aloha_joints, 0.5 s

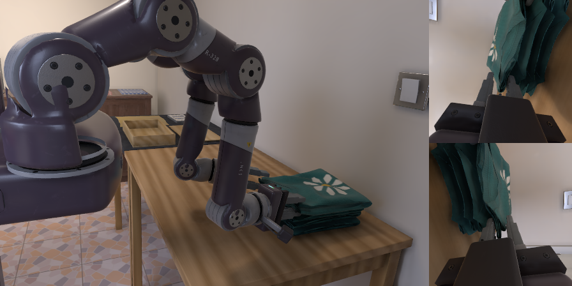R joints -14 61 42 84 0 -85 -88, 556 -71 85, 95 22 -20, 20 1 98, 26. L joints -11 71 22 100 -2 -91 -87, 552 83 88, 95 -23 -20, -21 -1 -98, 29. Torso joints 751. Base. Camera 84 -642 437, 38 88 -28, 92 -38 5
[-0.195, 1.234, 0.378, 1.744, -0.040, -1.585, -1.527, 0.31, -0.237, 1.062, 0.729, 1.465, 0.006, -1.490, -1.533, 0.27, 0.751, 0.000, 0.000, 0.000]

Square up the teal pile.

[-0.221, 1.190, 0.438, 1.833, -0.016, -1.663, -1.516, 0.31, -0.266, 1.004, 0.791, 1.558, 0.034, -1.549, -1.520, 0.31, 0.751, 0.000, 0.000, 0.000]
